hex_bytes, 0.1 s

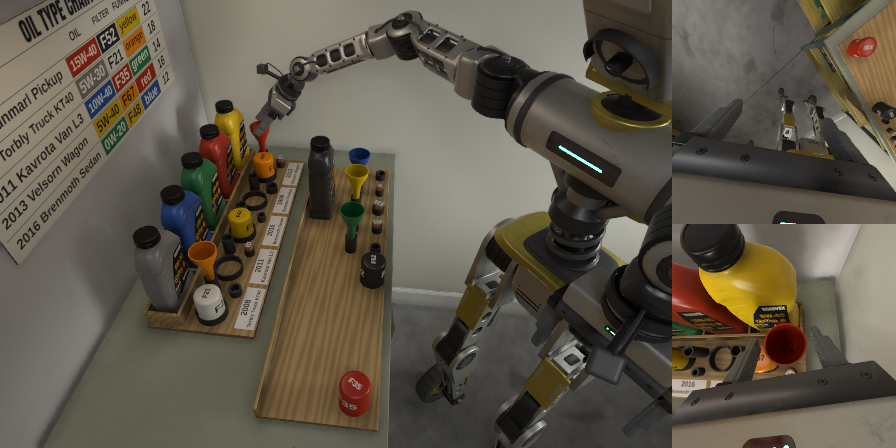R -217 660 1098, -65 76 -4, -6 0 100, 69. L 277 458 232, 0 100 0, -50 0 86, 110. Base. Camera 812, 0 69 72, 100 0 0

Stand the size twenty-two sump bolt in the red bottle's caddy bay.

8287E577F8167DC80F5EB800800800800800800000800800800
